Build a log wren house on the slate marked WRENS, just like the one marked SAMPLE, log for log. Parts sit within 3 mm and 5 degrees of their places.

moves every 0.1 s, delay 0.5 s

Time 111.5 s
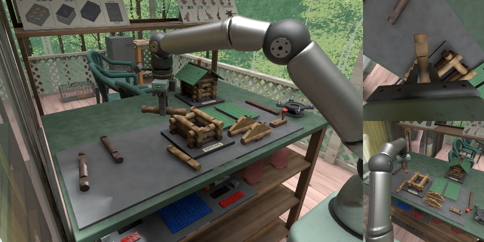C527 R490584440500600501506499600026e562519385

R516513527501482500500
R514521523501483500500
R512529519501483500500
R510533516501484500500e500505508
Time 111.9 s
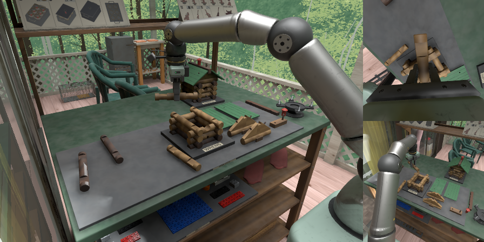C527 R498580453499600501482498598026e567520393

R506527510500488500500
R503519505500492500500
R502510503
hold
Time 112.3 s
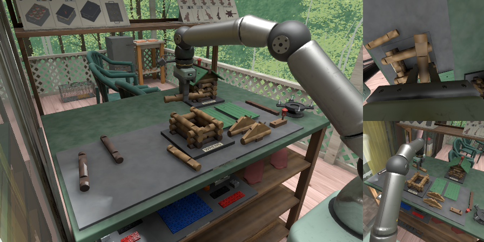C527 R505591465499600502453497588026e570522399

hold
hold
hold
hold
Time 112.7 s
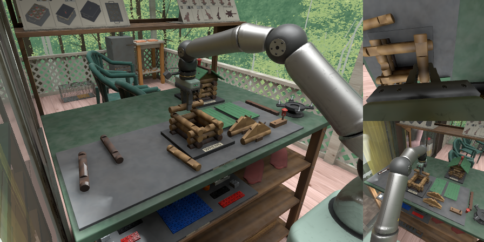C527 R507598467498600502445497583026e569523401

hold
R500503500
R500506500500499499500
R500508500
R500508500
R500508500
R500507500
hold
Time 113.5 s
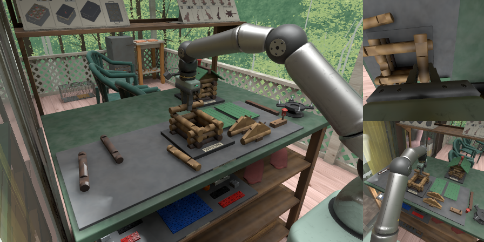C527 R507599467499600502445497583026e569524401

hold
hold
R500500500499500500511
hold
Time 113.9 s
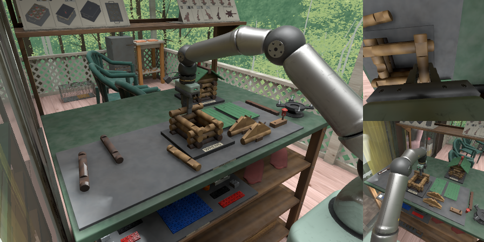C527 R507602467499600502444498583026e568525402

hold
hold
hold
hold
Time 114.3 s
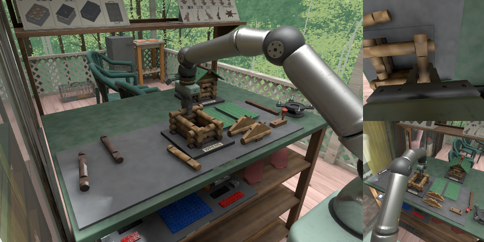C527 R507603467499600502444498583026e568525402

R500492500
R500482499501501500500
R500474496501503499500
R498473493501505499500
R497482488502509499500
R497494483502513498500
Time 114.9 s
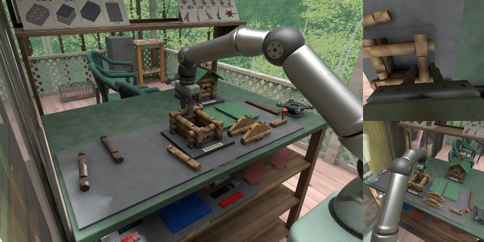C527 R507602467499600501444499583037e569525402

R496501479503516497500
R496504477503518497500
R495505476503518497500
R495505477504518497500
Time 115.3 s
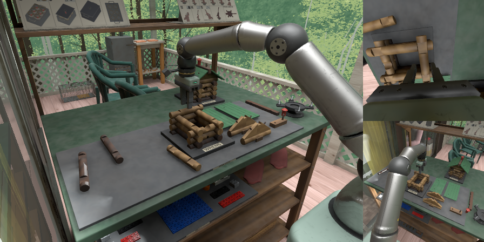C527 R506591464501600504451497587037e569521398

R495506476504518497500
R496505475503518497500
R495505476503518497500
R495506476503518497497
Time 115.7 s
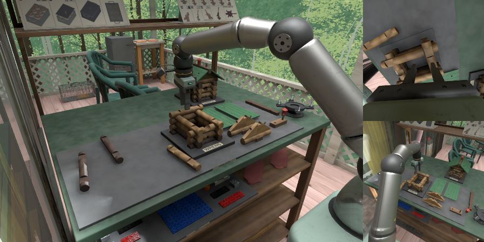C527 R504592455506600507472495596037e567518390

R495507477503518497500
R496508478503518498500
R496510478503518497500
R496510478503518497500
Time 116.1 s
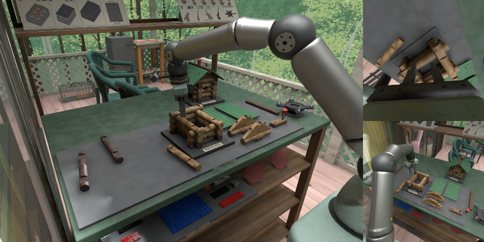C527 R502595445512599510499490600037e564517383

R496512479504518497500
R497512480504518497500
R496514480503518497500e487509487
R497516482503518497500
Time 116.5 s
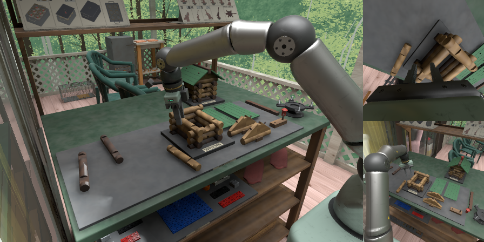C527 R500598434519598510527485595034e560518377

R497517482503517498500
R497516484503516498500
R498512488502513498500
R499509492501508498500
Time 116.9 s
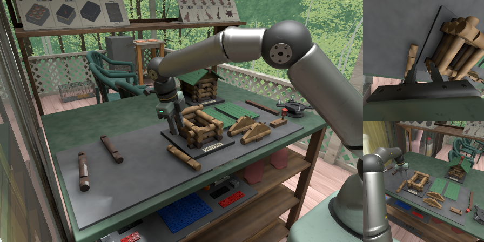C527 R499603425527596509551478583034e555522371

hold
R499501499500501500500
hold
hold
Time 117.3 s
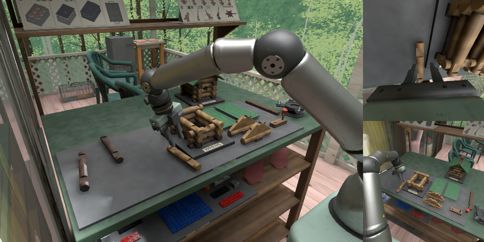C527 R497610418532594506569472567034e550526368

hold
hold
hold
R502506501
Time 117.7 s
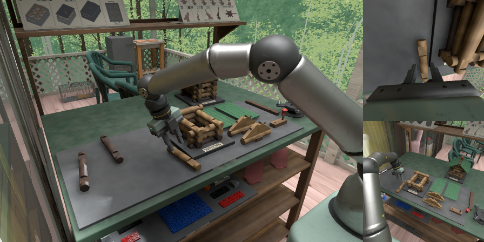C527 R497612416534594505572471563034e550526367

R503513502
R504518503501500500500
R505520504
R504517504
R503513503
R502507501500500501500
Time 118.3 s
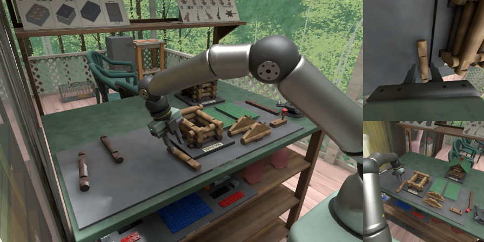C527 R498615417534594505572471563034e549527368

hold
hold
R500500500500500500484
hold
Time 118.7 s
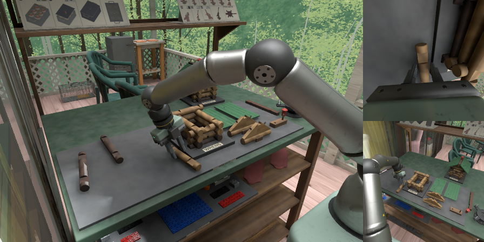C527 R500622418534594506572470562034e548529368

hold
hold
hold
hold
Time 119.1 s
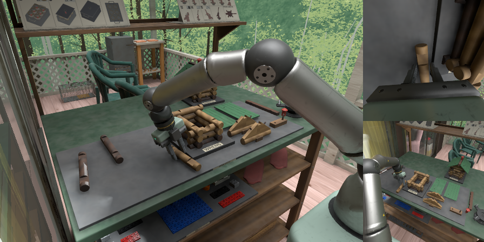C527 R500623418533594506573471562027e548528368

R500492500
R500483500
R501469500
R501458501500498500500
R503451503499496500500
R505451505499493499500
R508453508498489499500
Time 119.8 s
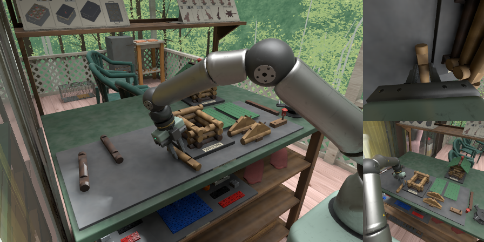C527 R500619418533594506573471562026e549527368

R511457509498486500500
R513465511498484500500e517485499
R514474512497483500500e515487499
R513481512497483500500e515488501
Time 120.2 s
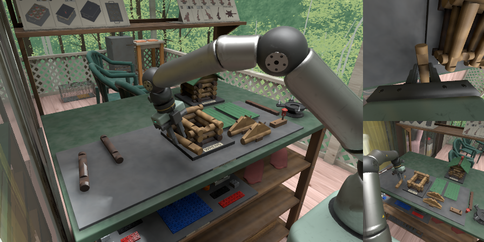C527 R501601419532594507570472566026e556520368

R513485512498483500500
R512489510498483500500
R511491510498483500500
R510495509497483500500
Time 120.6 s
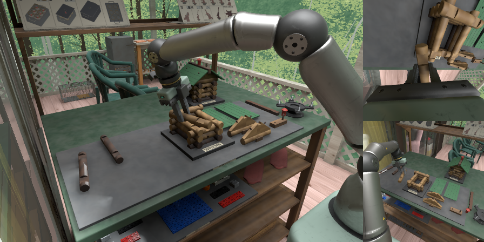C527 R506584424530595511553474581026e563513368

R509498508497482500500
R509501508498482500500
R508504508498483501500
R507507507498483501500
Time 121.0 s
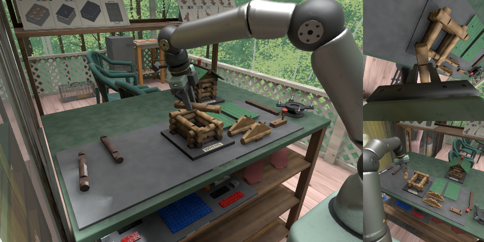C527 R511578429527595514530478593026e570508369

R507511506497483500500
R505514504497483500500
R504517505498483501500
R504519504498483501500
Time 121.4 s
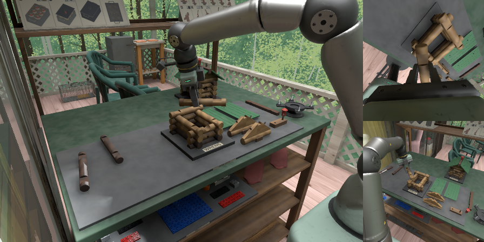C527 R515578432522596517504481598026e576505370

R504521504498483500500
R503522504497483500500
R503521503497484500500
R503515502498488500500
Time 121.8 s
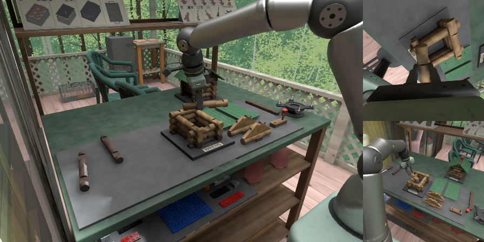C527 R518583435516597518478485596026e579503371

R502509501499493501500
R501504501500497501500
R500501500500499500500
hold
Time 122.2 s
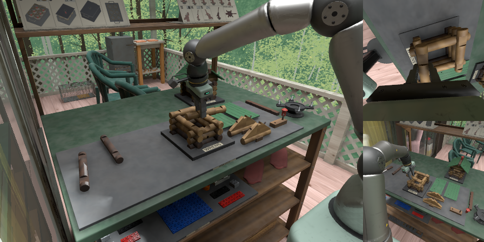C527 R520592437511598518453489588026e580503374

R500500500
hold
hold
hold
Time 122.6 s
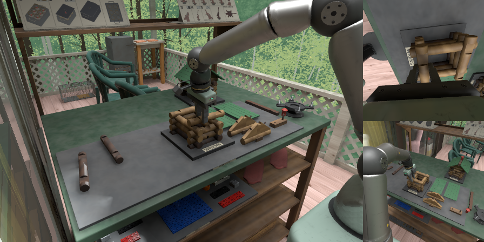C527 R520596437509598518445490583026e581503375

R501503500
R501507500500499500500
R500509501
R500509501
R500508500
R500506499
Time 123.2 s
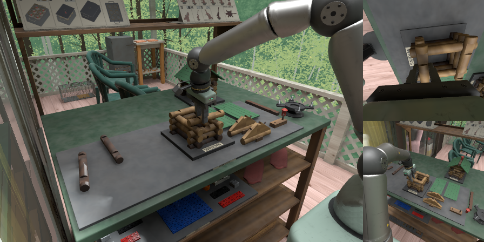C527 R520597437509598518445490583026e581503375

hold
R500501500
hold
hold
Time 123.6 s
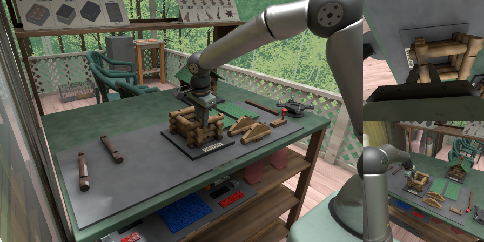C527 R521601437509598518444490582026e579504375

R500500500500500499510
R500500500500500499508
hold
hold
hold
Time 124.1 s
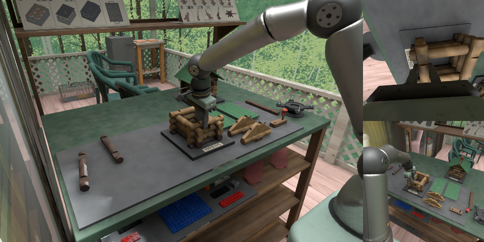C527 R521601437509598518444490582026e579504376

hold
R500492500
R500482499
R497474498500502502500
R491474498500505503500
R483482498500508504500
R475493497500512506500
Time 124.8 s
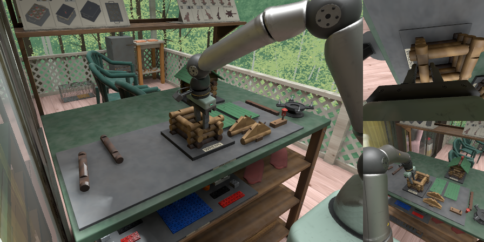C527 R521601437509598518444491582034e579504375

R468501497501515507500
R465504496501516508500
R464504496500516509500e481511498
R464504497500516510500
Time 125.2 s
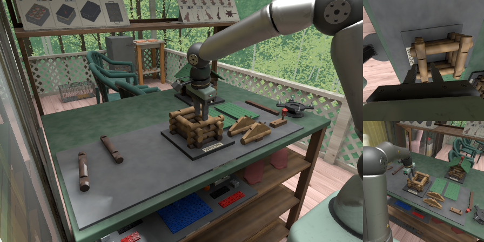C527 R518590436507598517449489585034e581503374

R463505497501516509500
R465506498501517509500
R465506497501517509500
R465507497501516509500
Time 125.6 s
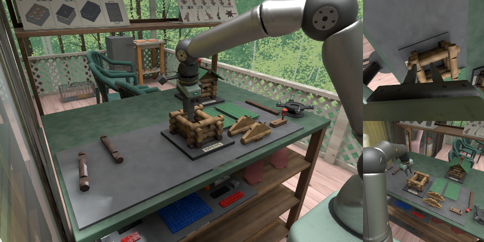C527 R502591435499599517474483595034e573507374

R465508497500516509500
R466509497500516509500
R466510497501517509500
R466510497501517509500
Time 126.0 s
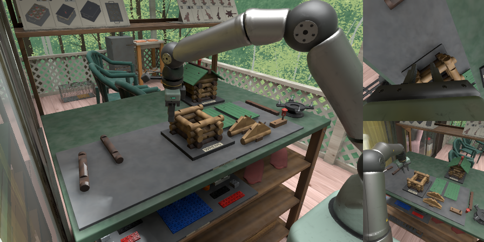C527 R488593434491598519499480598034e565513374

R466511498501516509500
R467512498501516510503
R467513498501516510500
R468514497501516509500
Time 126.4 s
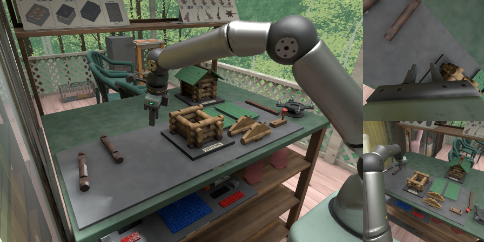C527 R472597432484596523526482595034e556521372

R468515498501516509500
R468515498500516509500
R469514498500516509500
R471513498501516509500
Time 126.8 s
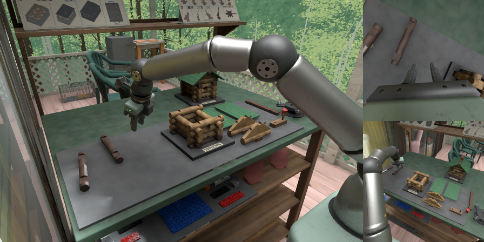C527 R457602431477593529552486584037e547531370

R477510498501512507500
R485507499500507504500
R494503500500503502500
R498501500
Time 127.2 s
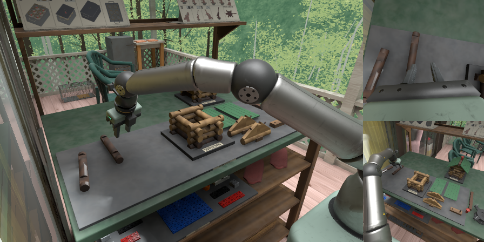C527 R443608430474590536573494568037e538545369

hold
hold
hold
hold
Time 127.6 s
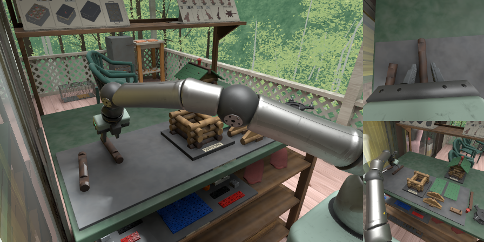C527 R435612430473587541583500556037e534555370

hold
R500507500
R500514500500501500500
R500519500
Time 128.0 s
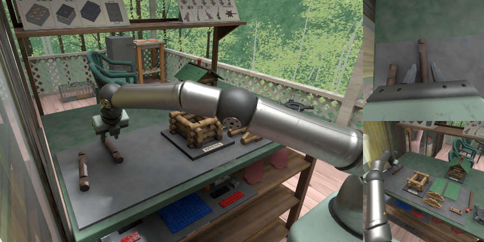C527 R434612430472587541583500556037e534555370

R500520500
R500518500501500500500
R500514500
R500507500
hold
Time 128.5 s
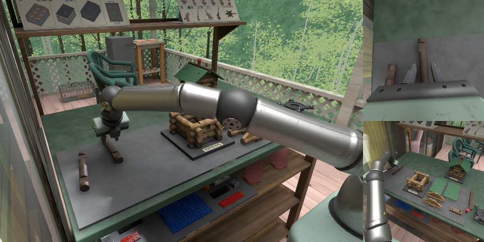C527 R434616430473587541583500555037e533557370

R500500500
R500500500500500500481
hold
hold
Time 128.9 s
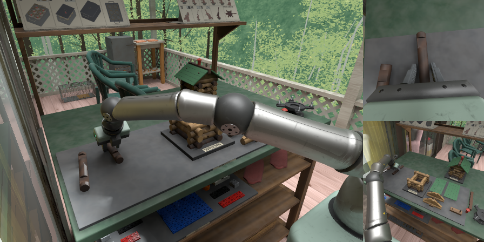C527 R434623430473587542583499555037e532559369

hold
hold
hold
R500492500500500500490
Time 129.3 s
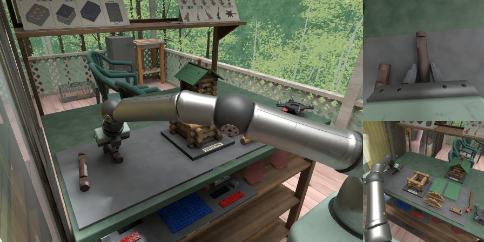C527 R434623430473587542583500555026e532559369

R501484500
R506476501
R512472503
R522470506
R532474508e519456487
R539475509e523455487
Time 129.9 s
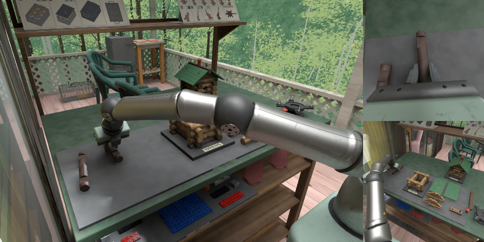C527 R434620430473587542583500555026e533557369

R542475510e526457490
R544475511
R543475510
R543474511
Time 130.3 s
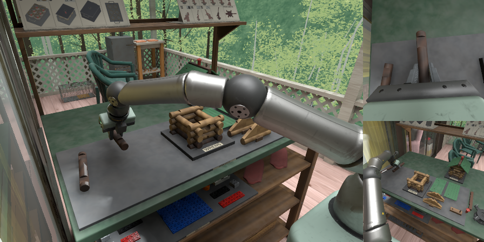C527 R444608432472586542583500555026e539542365

R543474511
R543475510
R542476510
R542477511
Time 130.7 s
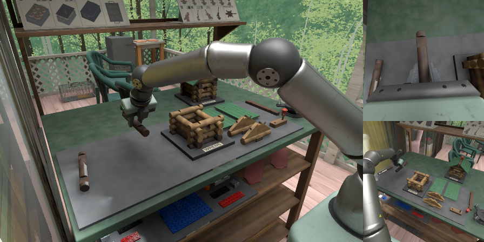C527 R463597437472586542583500556026e551523362

R542481511501500499500
R538493510
R532505508
R526519507
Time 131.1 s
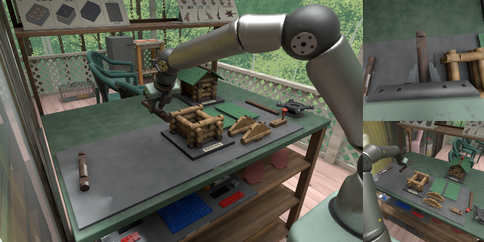C527 R484584442472586542583500556026e566510362

R521527505
R513526503
R507519501
R503510500
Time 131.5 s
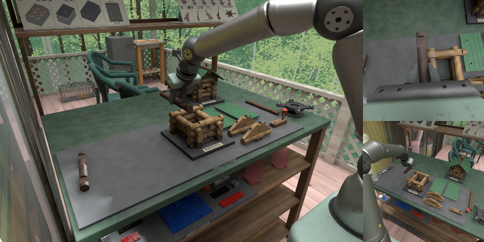C527 R499582446473586543583499556026e578502362

hold
hold
hold
hold
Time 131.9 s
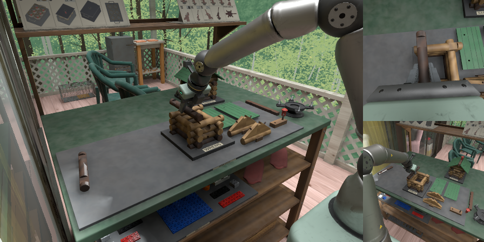C527 R505592447473586543583499556026e578502364

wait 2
R500503500500500499500
R499506500
R499508500
R500508500
R500508500
R500506499
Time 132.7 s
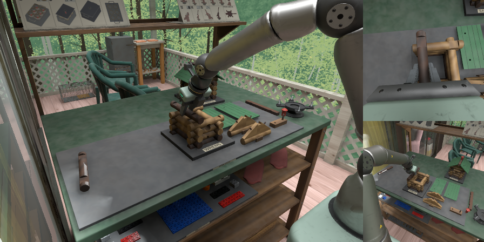C527 R505594447473586543583498555026e578503364

R500503499
R500501500
hold
hold
